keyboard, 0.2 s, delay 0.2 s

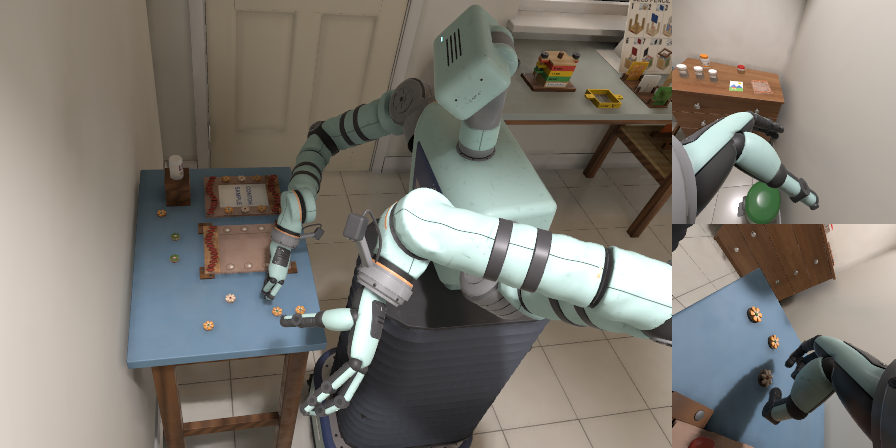R -23 1000 772, -35 94 1, -2 0 -100, 22, tips 14 16 91, 14 63 92, 5 37 63. L 32 544 320, -83 55 -12, -32 -28 91, 81, tips 13 10 103, 18 -89 104, 3 -89 105. Base. Camera 1023, 10 71 70, 99 -13 0

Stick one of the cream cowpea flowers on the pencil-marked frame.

R> f9
